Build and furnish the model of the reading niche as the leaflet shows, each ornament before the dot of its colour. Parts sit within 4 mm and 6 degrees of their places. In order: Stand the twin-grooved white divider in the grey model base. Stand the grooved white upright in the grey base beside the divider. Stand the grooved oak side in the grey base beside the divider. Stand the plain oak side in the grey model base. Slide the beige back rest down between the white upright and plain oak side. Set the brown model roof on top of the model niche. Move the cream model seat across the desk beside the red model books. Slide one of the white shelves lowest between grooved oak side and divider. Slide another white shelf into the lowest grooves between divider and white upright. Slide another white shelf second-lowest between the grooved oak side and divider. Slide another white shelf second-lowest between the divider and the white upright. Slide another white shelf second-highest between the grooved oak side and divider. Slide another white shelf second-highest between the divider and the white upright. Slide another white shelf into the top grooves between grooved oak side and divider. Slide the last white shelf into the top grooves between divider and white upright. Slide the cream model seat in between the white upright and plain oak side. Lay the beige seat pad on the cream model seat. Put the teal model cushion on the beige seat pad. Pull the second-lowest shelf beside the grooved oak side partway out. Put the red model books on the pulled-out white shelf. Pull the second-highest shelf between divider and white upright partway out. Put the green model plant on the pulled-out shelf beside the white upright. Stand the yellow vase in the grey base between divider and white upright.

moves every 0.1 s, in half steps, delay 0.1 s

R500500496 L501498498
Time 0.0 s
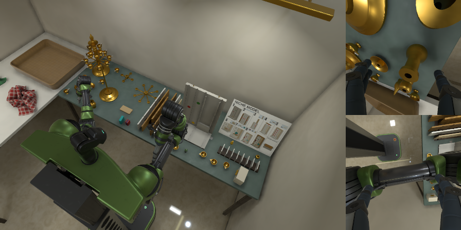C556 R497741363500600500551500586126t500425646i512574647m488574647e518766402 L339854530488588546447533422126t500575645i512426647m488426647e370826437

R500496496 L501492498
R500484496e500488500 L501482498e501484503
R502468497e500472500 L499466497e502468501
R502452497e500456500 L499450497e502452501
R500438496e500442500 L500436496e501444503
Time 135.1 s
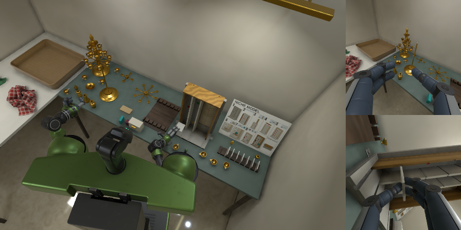C556 R525845449568491573493400493000t500492644i512508646m488507646e511819326 L366764448489534593599500512033t500526645i512475647m488475646e386816357

R511498509
R509498508
R506498506
R506498506
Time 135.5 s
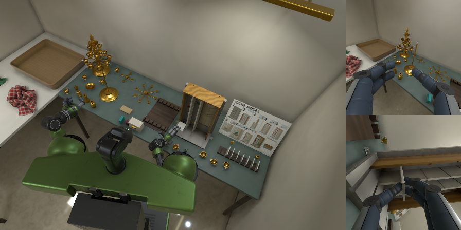C556 R526845451568491572492400495000t500492644i512508646m488507646e511819327 L366764448489534593599500512033t500526645i512475647m488475646e386816357

hold
R503500502m500481490
hold
hold
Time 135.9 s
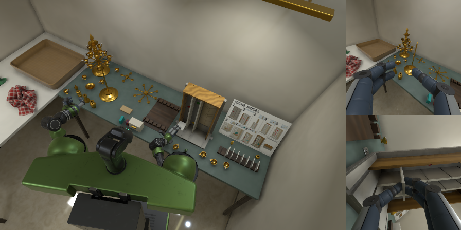C556 R527845452568491572492400495000t500492644i512508646m488507646e511819328 L366764448489534593599500512033t500526645i512475647m488475646e386816357

hold
R508498510
R516500524
R520500536
R522500537
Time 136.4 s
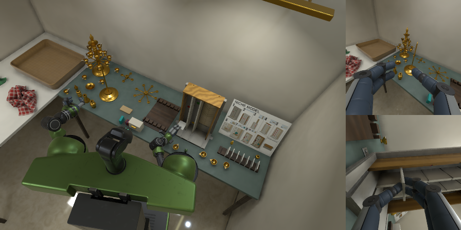C556 R528845454568491572492400495000t500492644i512508646m488507646e510819331 L366764448489534593599500512033t500526645i512475647m488475646e386816357

R517498529
R513498517
R506498509
R502498504500500500500
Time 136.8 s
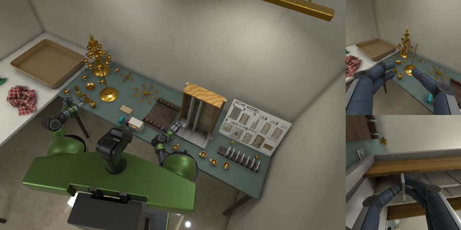C556 R531845459568491572492400495000t500492644i512508646m488507646e510818335 L366764448489534593599500512033t500526645i512475647m488475646e386816357

R502498501
hold
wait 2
Rt500510495i500491496m500490495
R500500496t500501500i500499500m500499500
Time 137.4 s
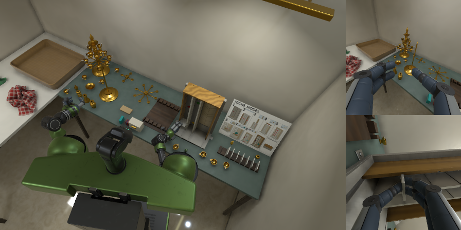C556 R531845460568491572492400495000t500491644i512508646m488507646e510818335 L366764448489534593599500512033t500526645i512475647m488475646e386816357

Rt500499500i500501500m500502500
R499500494t500498500i500503500m500503500
R499498494t500497499i500504499m500503499
R498498492t500497500m500503500
R493500481t500497500
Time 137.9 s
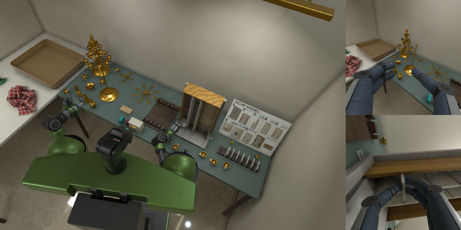C556 R530845459568491572492400495005t500489645i512511646m488510647e510818335 L366764448489534593599500512033t500526645i512475647m488475646e386816357

R487502468i500502500m500503500
R490506463491500504500m500503500
R498508466483500508500t500499501i500501501
R509510475479500511500t500499501
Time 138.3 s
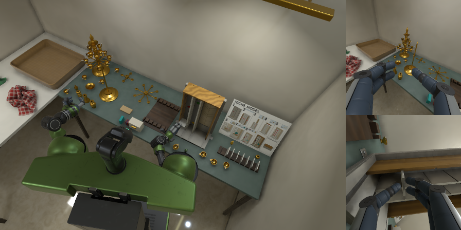C556 R529846455568493573493400497011t500486645i512514646m488514647e511819330 L366764448489534593599500512033t500526645i512475647m488475646e386816357

R515512488479502511500
R520508506486502508500
R521504523
R521502530496500502500
